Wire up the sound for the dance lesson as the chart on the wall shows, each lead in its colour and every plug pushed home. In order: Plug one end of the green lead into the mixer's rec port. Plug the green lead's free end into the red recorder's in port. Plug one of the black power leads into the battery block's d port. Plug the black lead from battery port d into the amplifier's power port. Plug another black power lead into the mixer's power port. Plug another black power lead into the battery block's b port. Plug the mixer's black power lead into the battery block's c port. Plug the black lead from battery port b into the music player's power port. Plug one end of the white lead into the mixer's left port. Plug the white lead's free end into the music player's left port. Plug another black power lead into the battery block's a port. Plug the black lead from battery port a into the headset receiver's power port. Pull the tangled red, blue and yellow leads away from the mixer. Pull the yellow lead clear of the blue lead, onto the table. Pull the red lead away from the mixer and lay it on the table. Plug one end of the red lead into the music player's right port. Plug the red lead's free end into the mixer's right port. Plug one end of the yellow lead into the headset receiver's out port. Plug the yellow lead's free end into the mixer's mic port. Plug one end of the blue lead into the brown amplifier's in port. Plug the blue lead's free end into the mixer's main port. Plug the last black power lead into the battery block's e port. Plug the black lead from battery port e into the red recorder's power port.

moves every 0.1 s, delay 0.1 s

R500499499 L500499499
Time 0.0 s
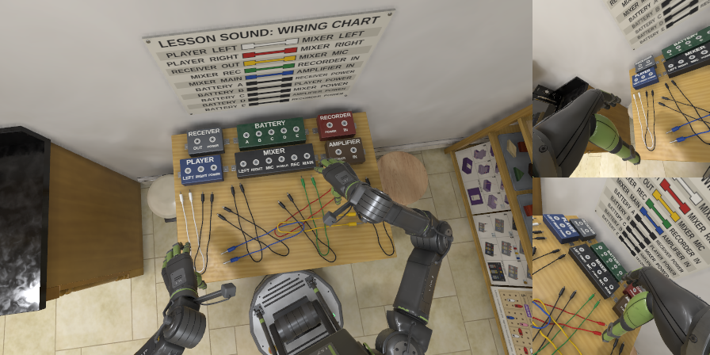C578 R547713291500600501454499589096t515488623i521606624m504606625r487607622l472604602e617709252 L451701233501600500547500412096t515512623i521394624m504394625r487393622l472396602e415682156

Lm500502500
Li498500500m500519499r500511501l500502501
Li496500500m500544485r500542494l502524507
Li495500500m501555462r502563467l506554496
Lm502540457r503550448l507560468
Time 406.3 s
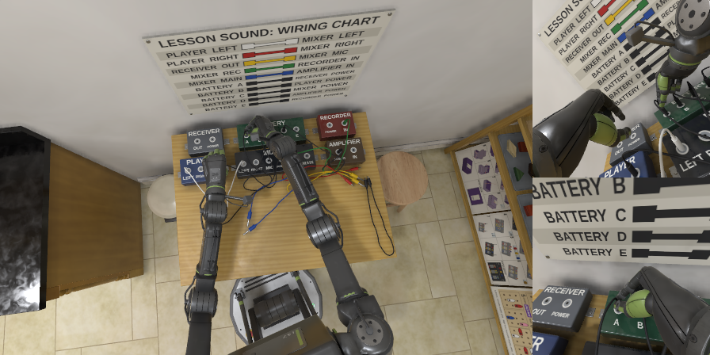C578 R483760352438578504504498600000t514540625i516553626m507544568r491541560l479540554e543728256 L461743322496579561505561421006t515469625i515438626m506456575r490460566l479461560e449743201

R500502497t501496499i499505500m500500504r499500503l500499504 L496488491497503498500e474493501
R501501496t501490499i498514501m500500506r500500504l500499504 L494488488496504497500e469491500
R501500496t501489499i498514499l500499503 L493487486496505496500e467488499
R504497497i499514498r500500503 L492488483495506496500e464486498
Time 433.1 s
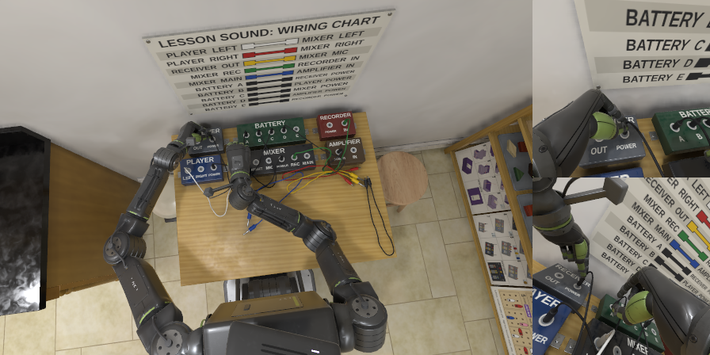C578 R472747328494587548488451587006t515532624i516562625m506544574r490540566l478539560e543743252 L443757348559578519531500405000t513459625i516447626m506456567r490458559l479460554e399713242

L501506497t503489497i502512496
L501507497
L501508498
L501509498
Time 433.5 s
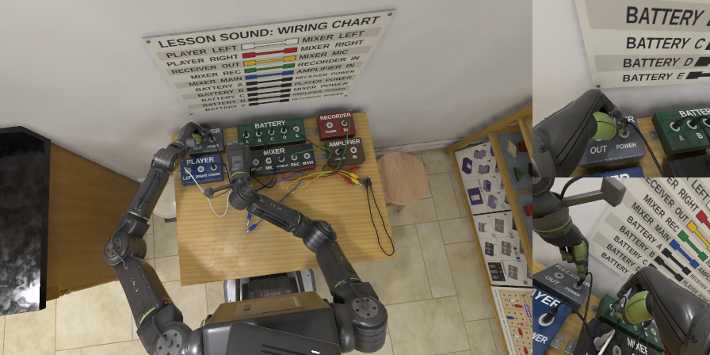C578 R472747328494587548488451587006t515532624i516562625m506544574r490540566l478539560e543743252 L443758347559578520531501405000t513460625i517448626m506456567r490458560l478460555e399713242

hold
hold
L501509497
L501511497
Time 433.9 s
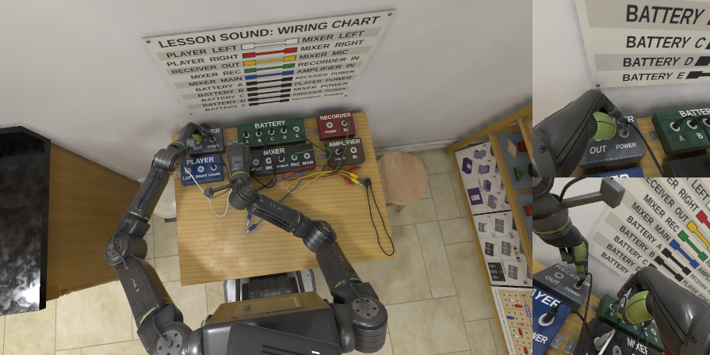C578 R472747328494587548488451587006t515532624i516562625m506544574r490540566l478539560e543743252 L443758348560578520531501405000t513460625i517448626m506456567r490458560l478460555e399714242

L500513497
L500515497
L500516497
L500517496
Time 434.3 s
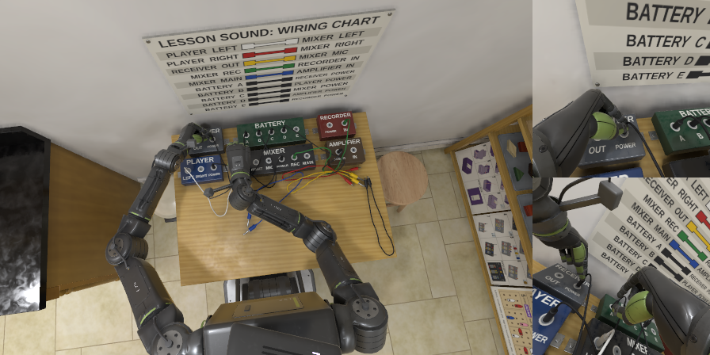C578 R472747328494587548488451587006t515532624i516562625m506544574r490540566l478539560e543743252 L443760348560578520531501405000t514460625i517448626m506456567r490458560l478460555e400714242

hold
hold
hold
R507493498499498500500 L501509497
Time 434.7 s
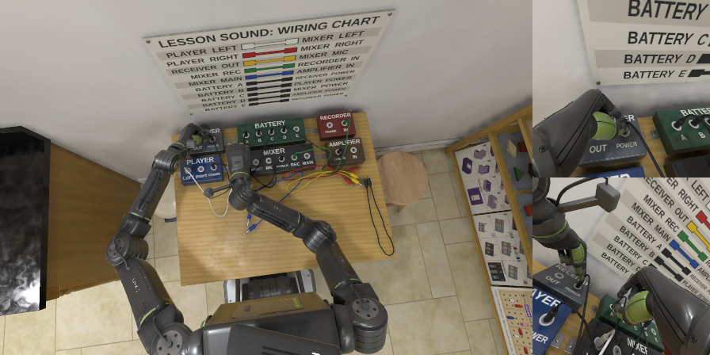C578 R472747328494587548488451587006t515532624i516562625m506544574r490540566l478539560e543743252 L443760348560577521531502405000t514461626i517449626m506456567r490458560l478460555e400715242

R514486495498497500500 L501504497
R524483491497495500500 L502502497t502493498i501505498m500501502r500501501l501500501
R532484487496493499500e532501504 L502501497t502504499i499494500m500501505r500500502l501501503
R541483483495491499500e548494509 L502501497t502510499i498485501m500500506r500500502l500501504
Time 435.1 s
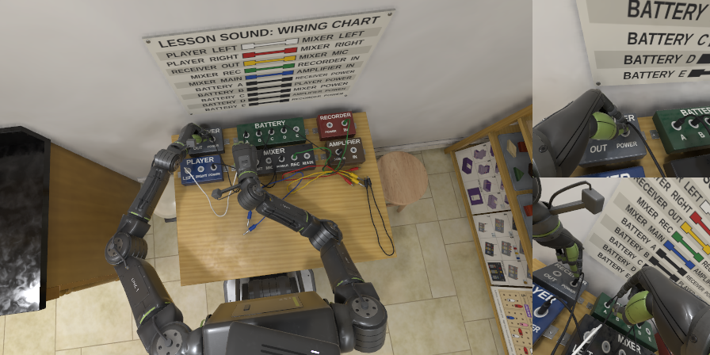C578 R479742325491589545483455587006t515532624i516562625m506544574r490540566l478539560e548743252 L443759347559578520531501405000t513461626i517449625m506456569r490459561l479460555e399714242

R547483481495490499500e555490508 L501500497t502511499i498481501r500500502l500501504
R550484480494489498500e555490502 L499494497i499487498m500500502r500500502l500500502
R551486479493489498500 L495489497t500503500i500496499r500500502
R551486478493488498500 L491485496i500501499r500500502
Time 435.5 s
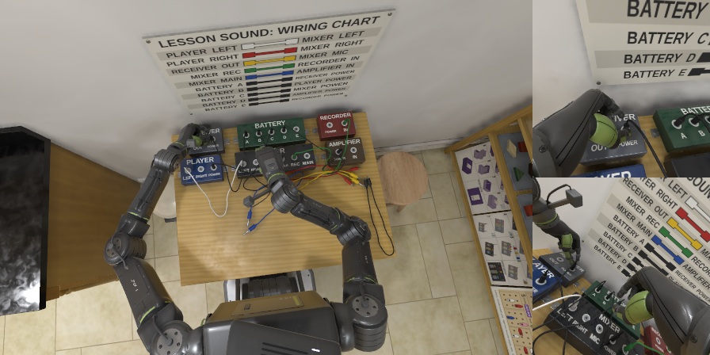C578 R499735317487593536468462587006t515532624i516562625m506544574r490540566l478539560e571741254 L442759347559579519531500405012t515472624i515433625m506456574r490459564l478461559e399714241

R551487478493488497500 L489482495500501500500t500496500i500504500r500501502
R551488479494489497500 L492478492500503501500i500505500
R551489480494489497500 L496476489499507502500t500499500i500502500
R551489479494488496500 L495473482499512503500t500495499i500504499
